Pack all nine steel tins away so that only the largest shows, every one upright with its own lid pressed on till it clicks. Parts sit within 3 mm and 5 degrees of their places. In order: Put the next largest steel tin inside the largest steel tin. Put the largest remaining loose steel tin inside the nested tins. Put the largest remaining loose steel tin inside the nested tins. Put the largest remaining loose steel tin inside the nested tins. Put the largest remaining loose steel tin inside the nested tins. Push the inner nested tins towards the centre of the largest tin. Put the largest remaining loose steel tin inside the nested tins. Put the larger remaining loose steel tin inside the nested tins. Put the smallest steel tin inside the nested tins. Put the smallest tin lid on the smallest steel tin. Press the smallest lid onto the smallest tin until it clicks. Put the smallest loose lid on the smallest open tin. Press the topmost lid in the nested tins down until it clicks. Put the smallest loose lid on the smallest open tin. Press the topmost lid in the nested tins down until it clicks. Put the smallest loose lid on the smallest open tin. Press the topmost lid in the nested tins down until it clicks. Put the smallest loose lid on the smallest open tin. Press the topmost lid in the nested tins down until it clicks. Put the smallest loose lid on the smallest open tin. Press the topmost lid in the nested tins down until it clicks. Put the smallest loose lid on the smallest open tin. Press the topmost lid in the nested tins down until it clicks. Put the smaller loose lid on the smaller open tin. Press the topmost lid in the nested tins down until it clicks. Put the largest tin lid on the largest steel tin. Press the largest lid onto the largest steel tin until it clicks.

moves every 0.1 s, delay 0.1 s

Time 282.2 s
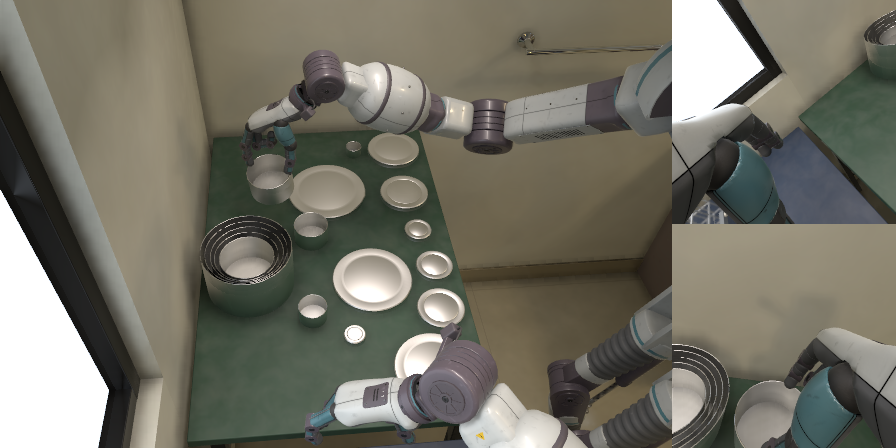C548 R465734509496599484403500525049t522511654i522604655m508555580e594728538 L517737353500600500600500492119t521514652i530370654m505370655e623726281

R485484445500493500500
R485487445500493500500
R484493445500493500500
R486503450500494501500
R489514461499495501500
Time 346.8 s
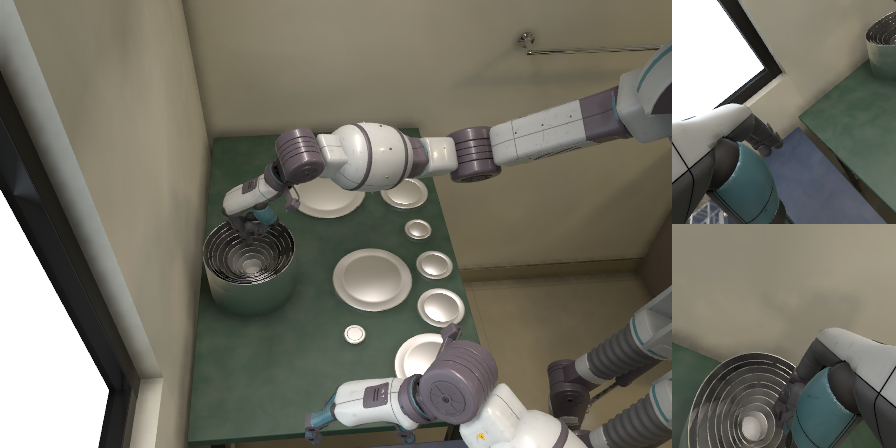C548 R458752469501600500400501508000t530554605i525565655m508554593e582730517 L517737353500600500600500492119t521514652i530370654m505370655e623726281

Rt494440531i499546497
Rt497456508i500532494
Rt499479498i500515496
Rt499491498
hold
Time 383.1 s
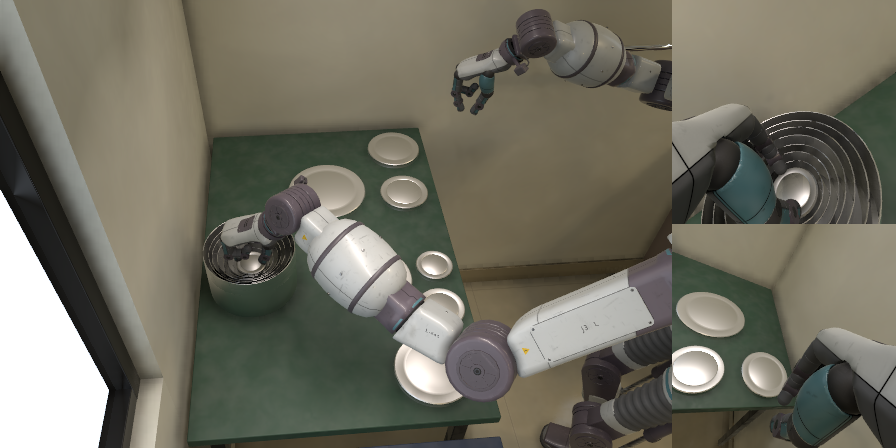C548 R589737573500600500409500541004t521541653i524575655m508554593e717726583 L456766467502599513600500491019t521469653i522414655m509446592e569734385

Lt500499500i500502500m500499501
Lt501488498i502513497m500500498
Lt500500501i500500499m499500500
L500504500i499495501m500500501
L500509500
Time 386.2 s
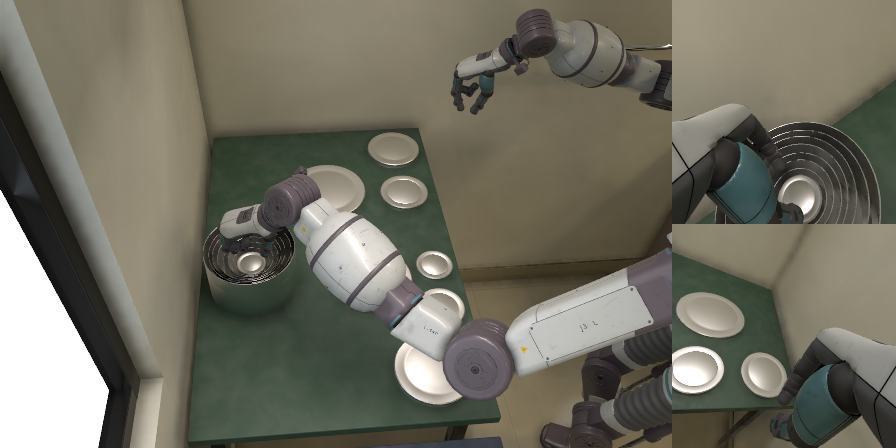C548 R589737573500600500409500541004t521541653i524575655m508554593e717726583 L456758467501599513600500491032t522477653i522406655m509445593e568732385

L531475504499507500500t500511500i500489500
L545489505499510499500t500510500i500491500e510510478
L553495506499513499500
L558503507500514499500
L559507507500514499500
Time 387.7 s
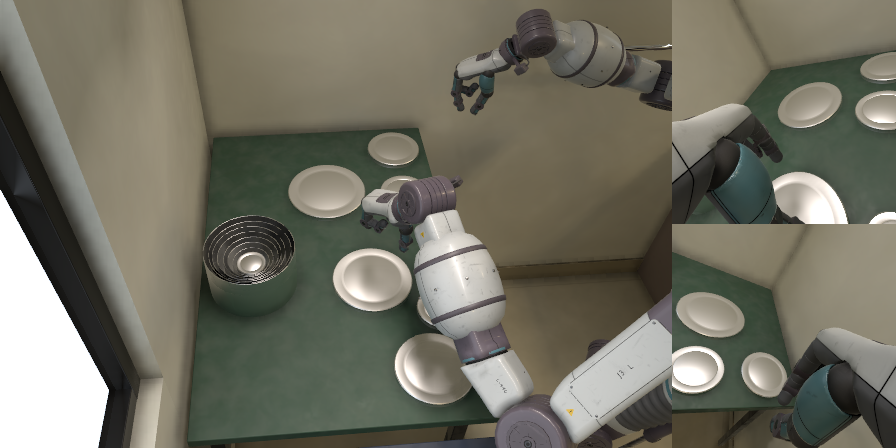C548 R589737573500600500409500541004t521541653i524575655m508554593e717726583 L535757477507599509574500433054t522492653i521392655m509445593e589746358

L557516508501514498500
L553521507500513498500
L541528506500510498500
L527532504501506499500
L513529502501503499500
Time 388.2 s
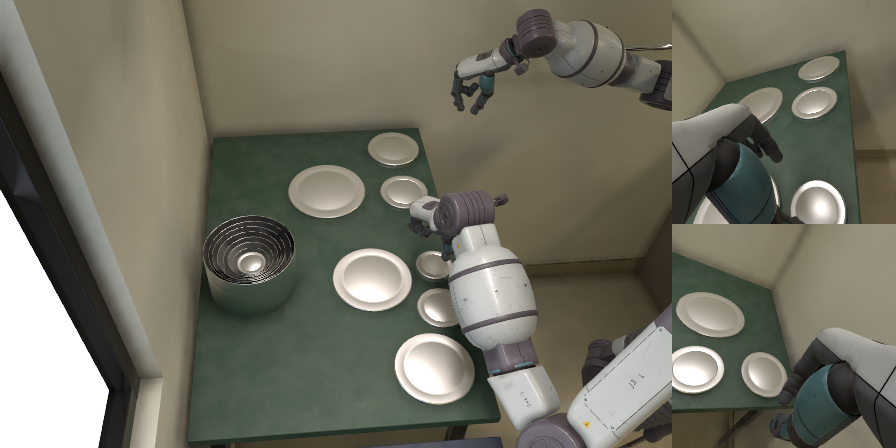C548 R589737573500600500409500541004t521541653i524575655m508554593e717726583 L560767481510599507558500419054t522492653i521392655m509445593e598751352

L505522500
L500512500
L500505500
hold
hold
hold
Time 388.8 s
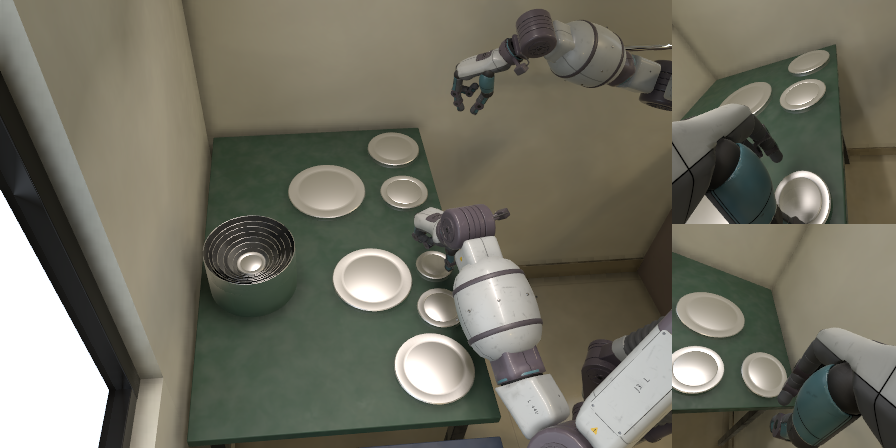C548 R589737573500600500409500541004t521541653i524575655m508554593e717726583 L562774481511599508557500418054t522492653i521392655m509445593e603753350

hold
hold
L500499500
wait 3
L500503500
L500506499
L501511499
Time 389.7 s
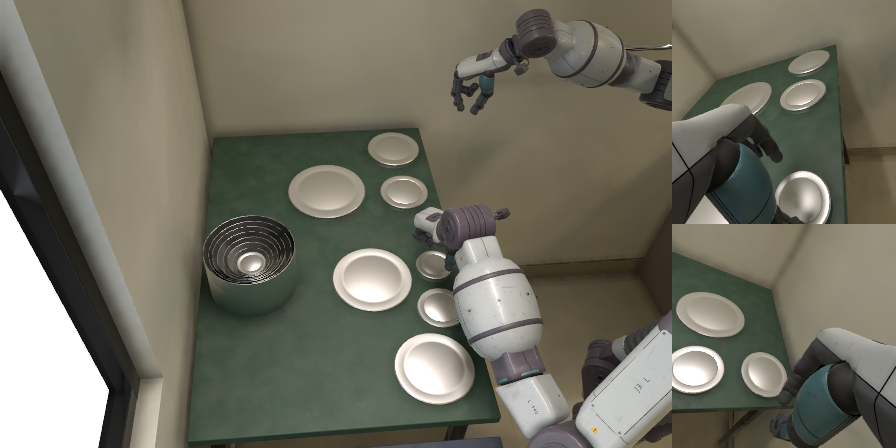C548 R589737573500600500409500541004t521541653i524575655m508554593e717726583 L562774481511599508557500418054t522492653i521392655m509445593e603753350

L500515499
L500518500
L500518500
L501513500
L500508500
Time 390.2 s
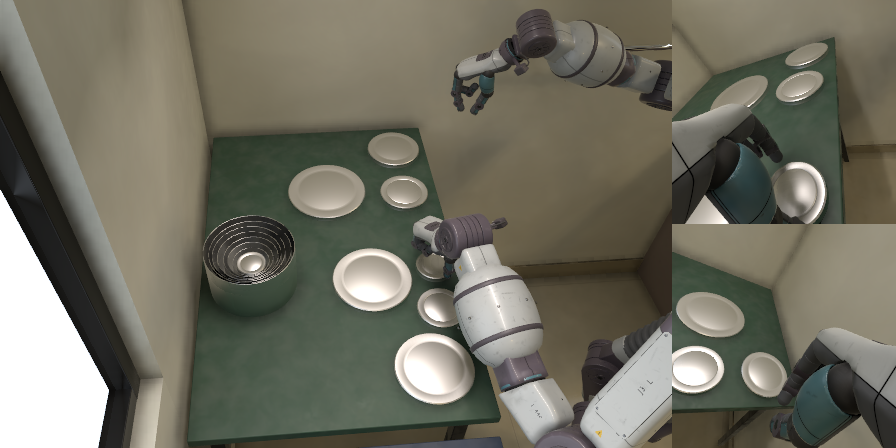C548 R589737573500600500409500541004t521541653i524575655m508554593e717726583 L562782481511599508557500418054t522492653i521392655m509445593e606754349

hold
L500502500
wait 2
Lt500495500i500504500m500500499
Lt500492500i500507500m500500498
Lm500500497
Lt500492500m500500497
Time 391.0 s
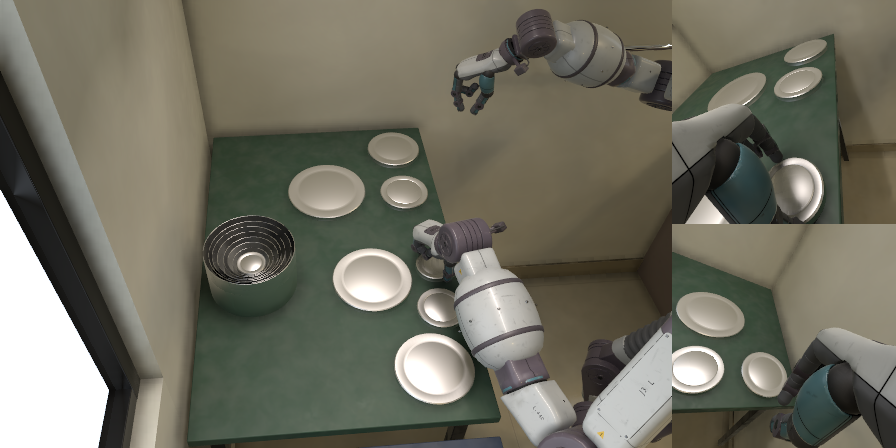C548 R589737573500600500409500541004t521541653i524575655m508554593e717726583 L562784481511599508557500418053t521492653i521393655m509445592e607754349

Li501506500m500500497
L499500500
hold
L500500501
L500500501t500491500i500506500
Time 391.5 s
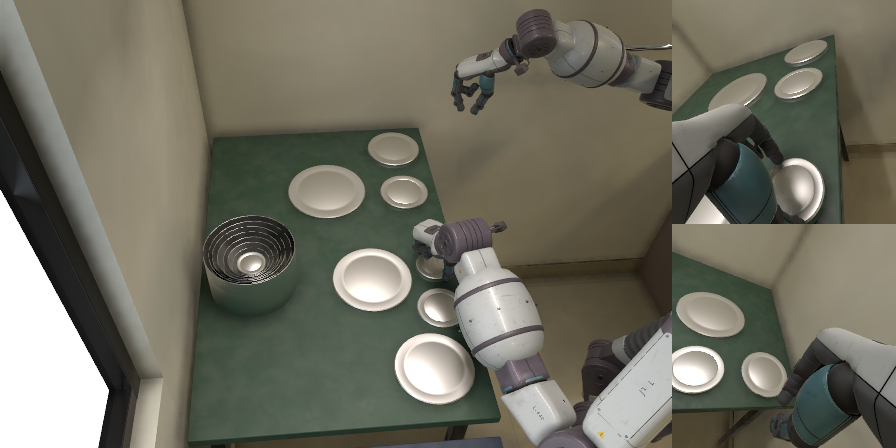C548 R589737573500600500409500541004t521541653i524575655m508554593e717726583 L562783481511599508557500418048t522489653i522397654m509445589e607754349

L500500500t500491500i500507500m500500499
L500500500t500490500i500508500
L500500500t500490499i500508499m500500498
L500499500t500491499i501509499
Lt500490499i501510499m500500498
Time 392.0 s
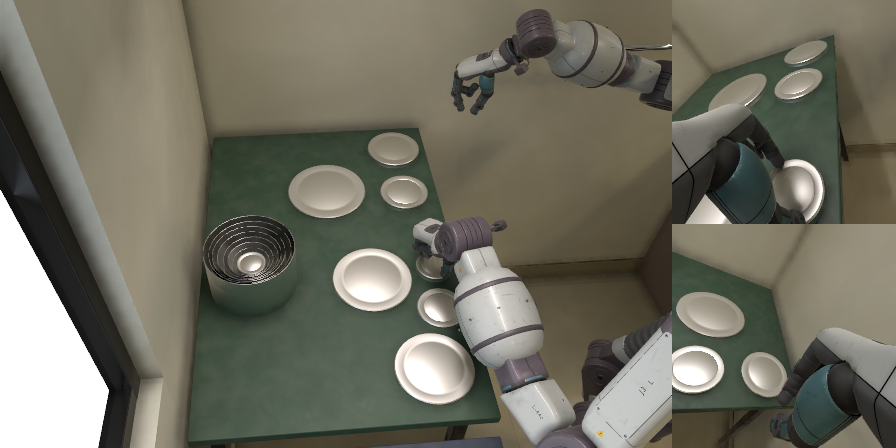C548 R589737573500600500409500541004t521541653i524575655m508554593e717726583 L562783481511599508557500418038t521482653i521402655m509445587e606754349

Lt500489499i501511499
L500499500i501512499m500500498
Lt501487499
Lt501486498i502513499
Lt501485498i502514498m500500499
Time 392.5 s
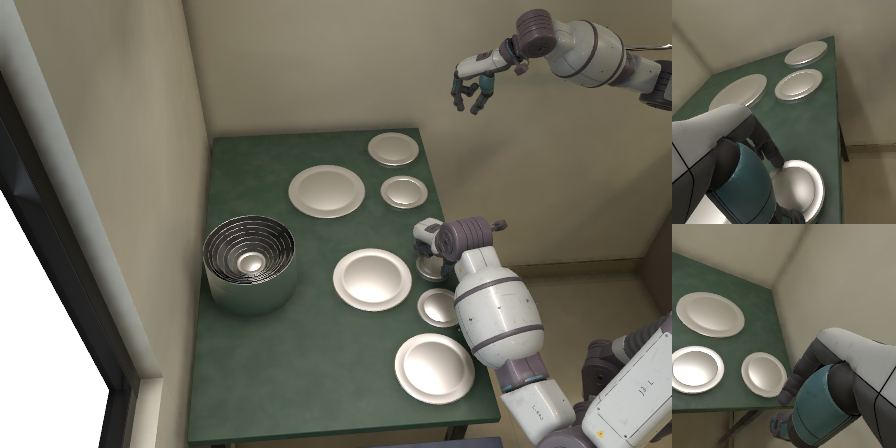C548 R589737573500600500409500541004t521541653i524575655m508554593e717726583 L562782481511599508557500418038t521482653i521402654m509445585e606754349

L500499500t501484498i502516498
L500495500
L499488500t501483498i502518498m500500498
L495477500499499500500t501482497
L489467499499498500500t500481497i502519497
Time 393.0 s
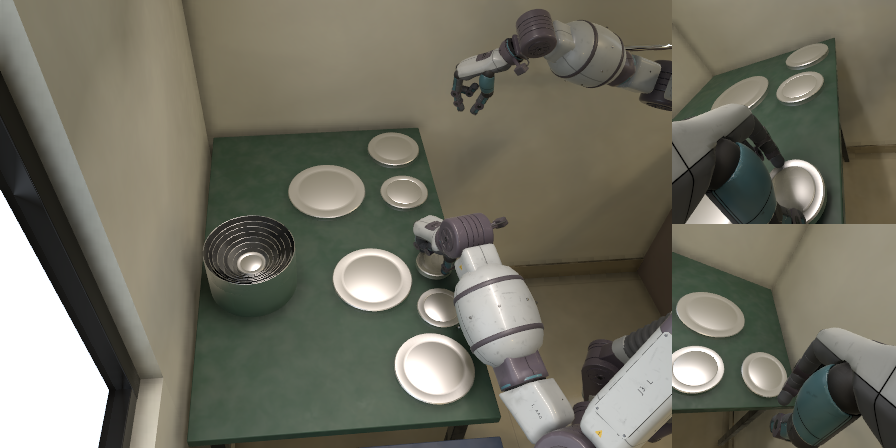C548 R589737573500600500409500541004t521541653i524575655m508554593e717726583 L562779481511599508557500418038t522482653i522402655m509445583e606754349

L477463497500495500500t501480497i503520497m500500499
L465464495500491500500t501479497i503521497m500499499
L455469494500489499500t501478496i503522496m500499498
L450474494500488499500t501477496i502523496
L447480494500488500500
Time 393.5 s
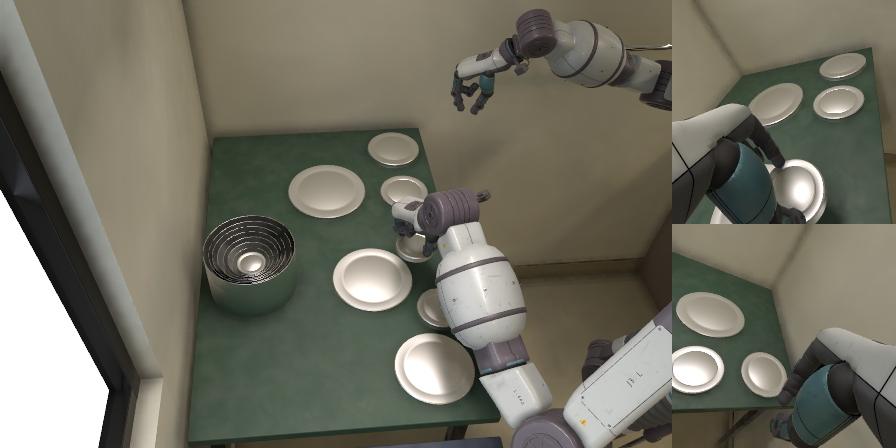C548 R589737573500600500409500541004t521541653i524575655m508554593e717726583 L546762479510599509567500426039t522482653i522402655m509444580e596750353

L446482494500487501500t501475496i502525496m500500499
L446484493499487501500
L446484493499487501500
L445484493500487501500
L445484493500487501500
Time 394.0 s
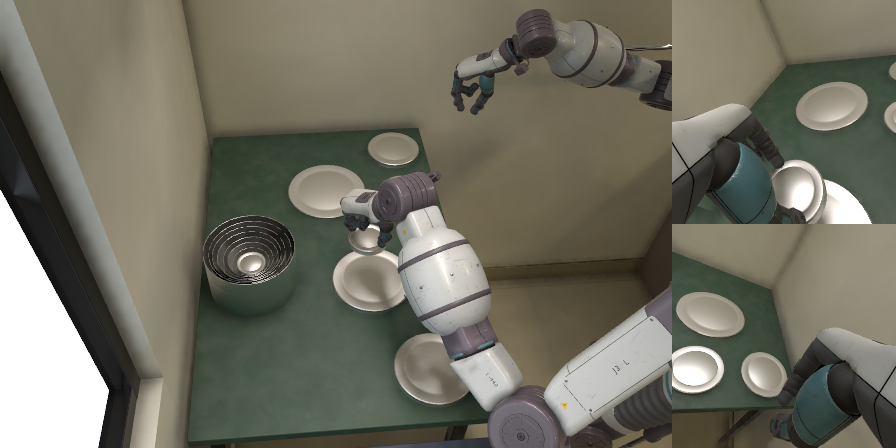C548 R589737573500600500409500542004t521541653i524575655m508554593e717726583 L518753475508599510582499443038t522482654i521402655m509444579e586745361

L446485493500487500500
L446485494500487501500
L445484494500487501500
L446484494500487501500
L446485493500487501500e479480519
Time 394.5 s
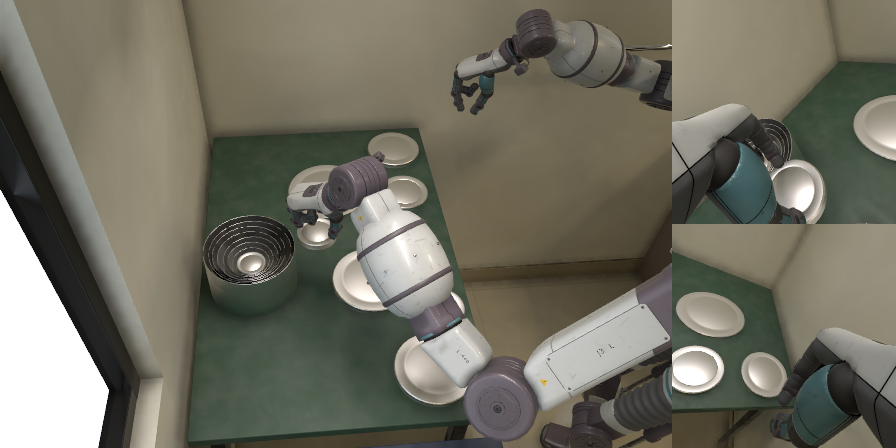C548 R589737573500600500409500541004t521541653i524575655m508554593e717726583 L490745471506599513593499463038t522482654i521402655m509444579e576738370

L445488493499487501500e479479519
L444491493499487501500e480480521
L447498494500487501500e483483522
L456508495500489502500
L467515497500492502500
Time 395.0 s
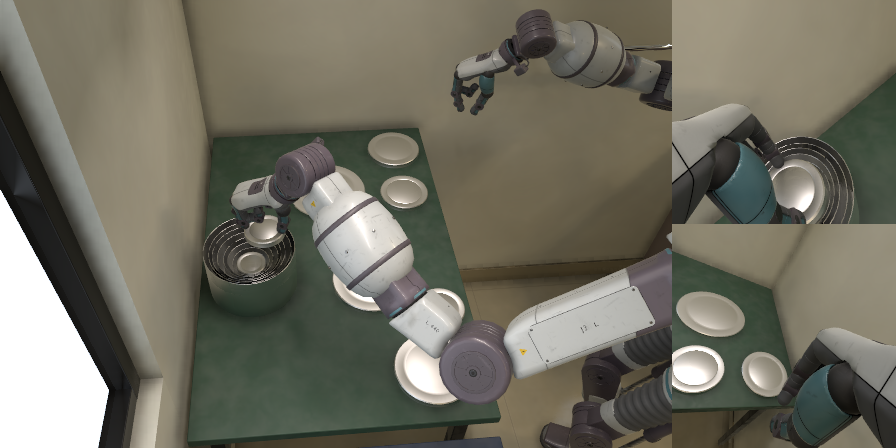C548 R589737573500600500409500541004t521541653i524575655m508554593e717726583 L463741468504599513599498485038t522482654i521402655m509444579e565728381

L482520498
L492516499499498501500
L498509500
L500504500500499501500
L501501500
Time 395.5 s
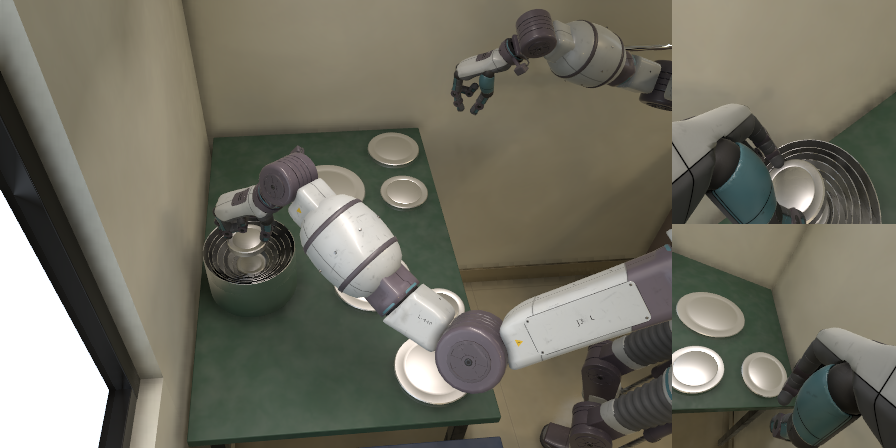C548 R589737573500600500409500541004t521541653i524575655m508554593e717726583 L456747467502599513600499491038t522482654i521402655m509444579e564727385

L501501500500500501500
hold
L500503500
L500507500
L500514500
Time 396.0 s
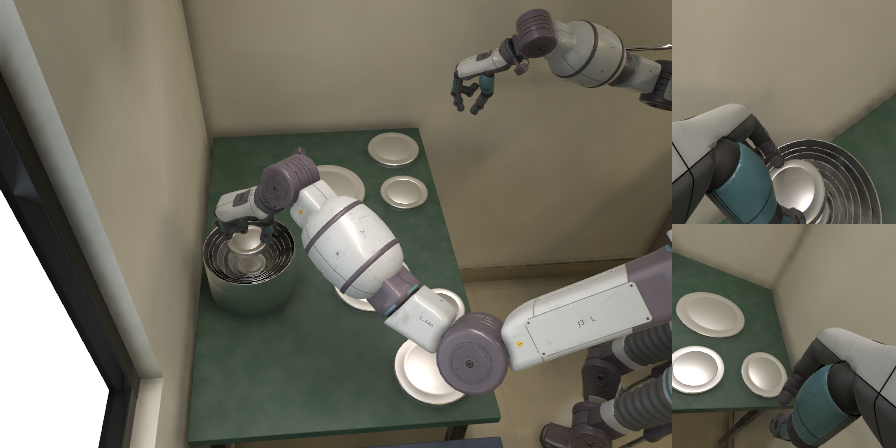C548 R589737573500600500409500541004t521541653i524575655m508554593e717726583 L456748467501599513600500491038t522482654i521402655m509444579e565727385

L500519500
L501522500
L500521500
L500517500
L500511500
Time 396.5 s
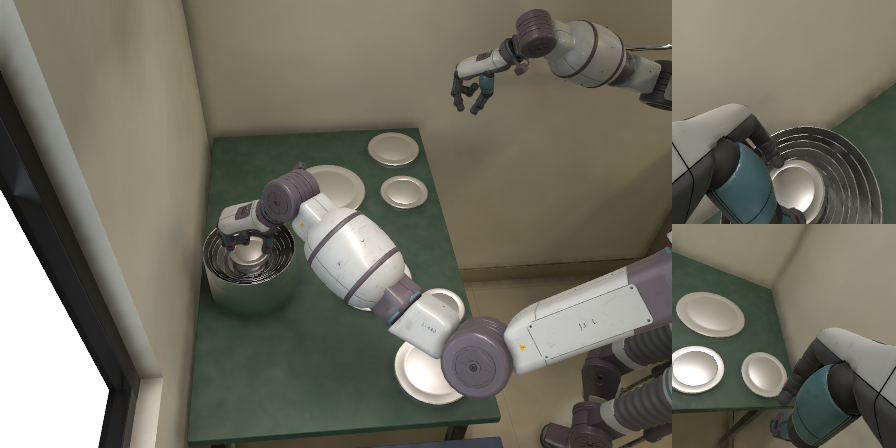C548 R589737573500600500409500541004t521541653i524575655m508554593e717726583 L456758467501599513600500491038t522482654i521402655m509444579e567730385

L500505500
hold
hold
L501501502497500500500
L501502504494500500500
L501503506492500501500
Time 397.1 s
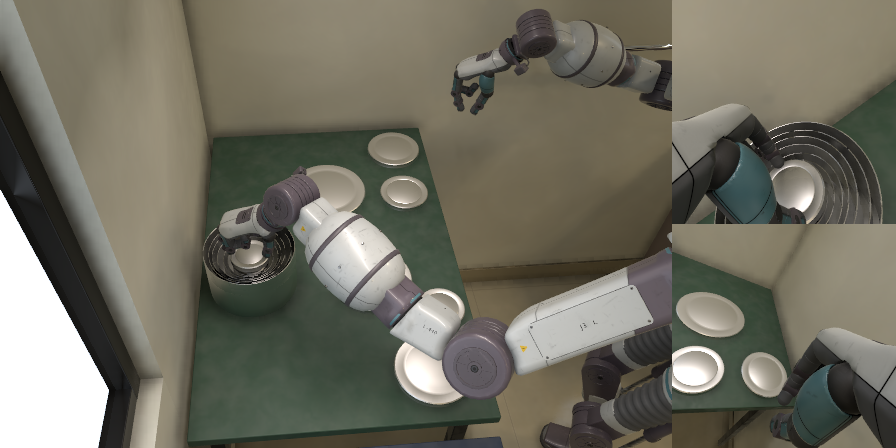C548 R589737572500600500409500541004t521541653i524575655m508554593e717726583 L456760467501599512600500491038t522482654i521402655m509444579e567731385

L500504505492500501500
L501505503494500501500
L500504501
L500504499
L499502497
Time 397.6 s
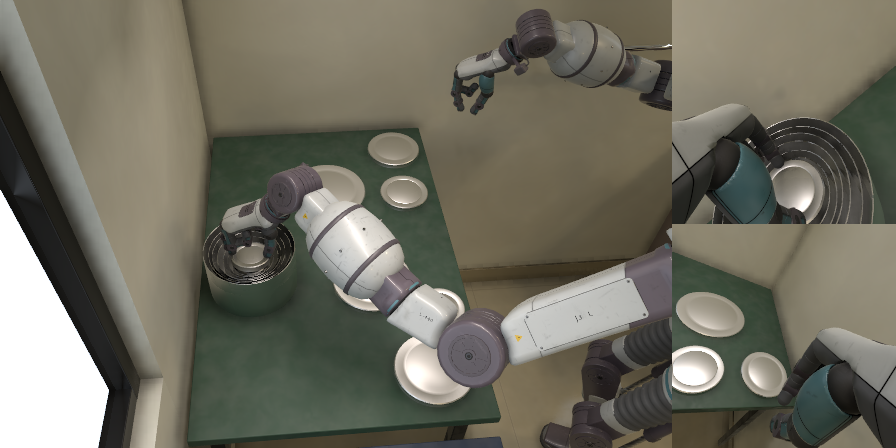C548 R589737573500600500409500541004t521541653i524575655m508554593e717726583 L456762468500600501600500491038t522482654i521402655m509444579e566730389

L499500497
L500501498501500500500
L500502497505500499500
L500503495509500499500
L499504494510500499500
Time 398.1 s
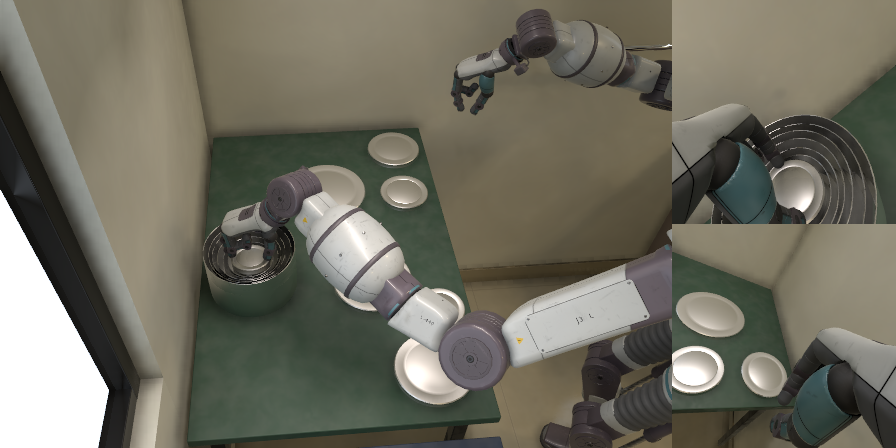C548 R589737573500600500409500541004t521541653i524575655m508554593e717726583 L456763468500600504600500491038t522482654i521402655m509444579e567731388

L500505496508500499500
L500502500505500499500
hold
hold
L501500499
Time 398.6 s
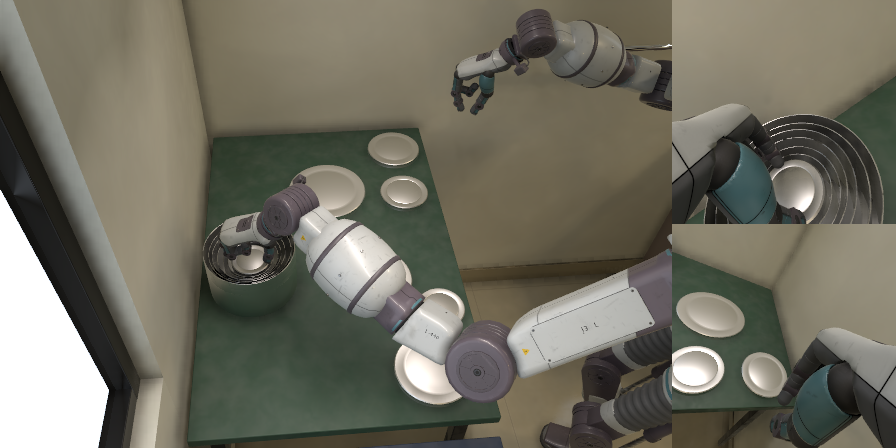C548 R589737572500600500409500541004t521541653i524575655m508554593e717726583 L456765467502599515600499491038t522481654i521402655m509444579e569733385

hold
hold
L500500500
hold
Li504524496
Lt501482497i503518497m500501503
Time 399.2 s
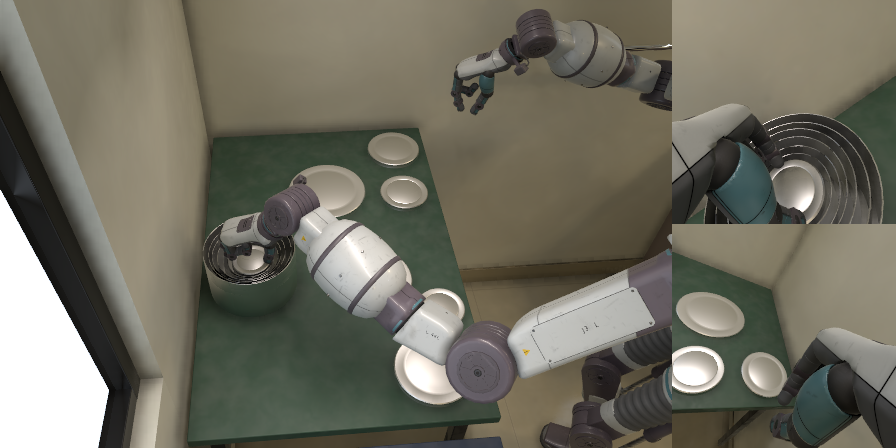C548 R589737573500600500409500541004t521541653i524575655m508554593e717726583 L456765466502599515600499491038t522481654i521402655m509444579e569733384

L500499500t500493499i501507499m500500507
L500498500t499501500i499499500m500503510
L500497500t499502500i500498500m499501510
L500497500t499503500i500498500
L500498500i500499500
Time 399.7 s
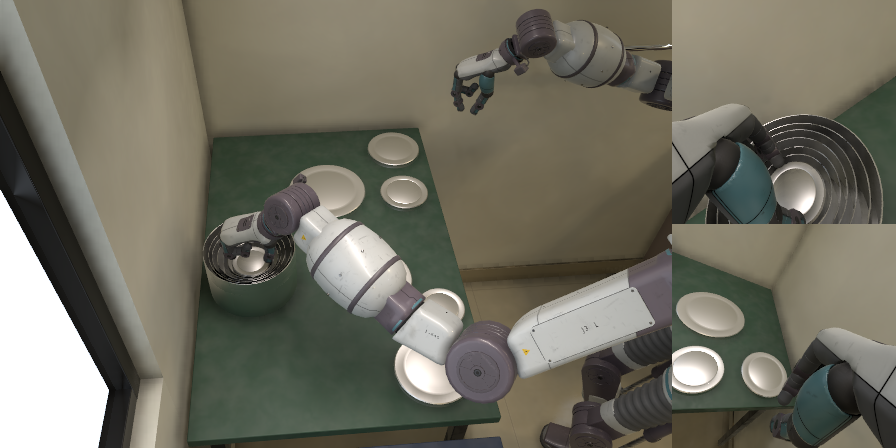C548 R589737573500600500409500541004t521541653i524575655m508554593e717726583 L456764466502599515600499491039t522483654i521401655m508447591e569733384

L500497500t500501500m500499501
L500497500
hold
hold
L500500500
Le499498497
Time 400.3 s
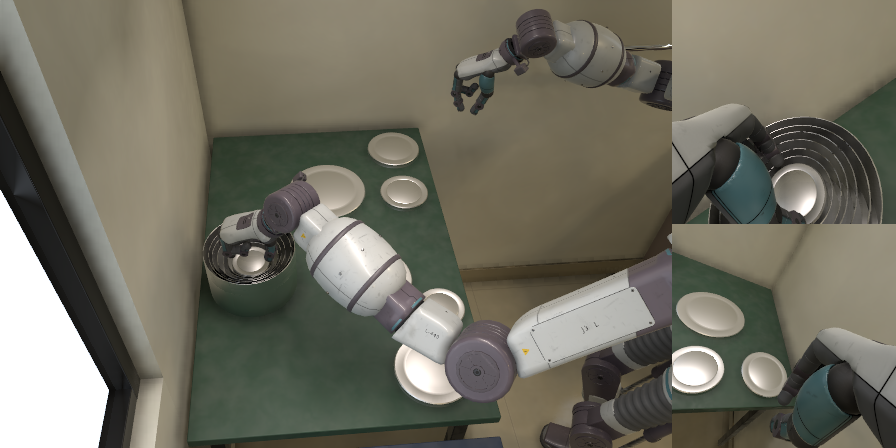C548 R589737573500600500409500541004t521541653i524575655m508554593e717726583 L456763466502599515600499491042t521484653i521400655m508446593e569733384

hold
hold
L501502500499500500500t500498500i500502500
L501502501499500501500t500495500i500505500
L500503501499500501500t500491499i501508499m500500499
